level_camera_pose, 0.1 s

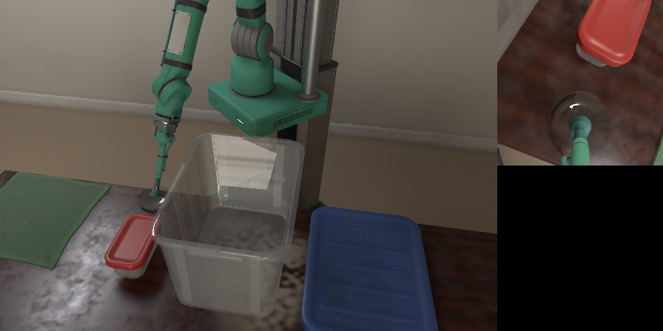R -267 802 901, -20 92 -34, -87 -33 -37, 40. Camera 844, 0 61 79, 100 0 0
R433701475480592466413467463040

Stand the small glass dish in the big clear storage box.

R433703475487597478411479460040
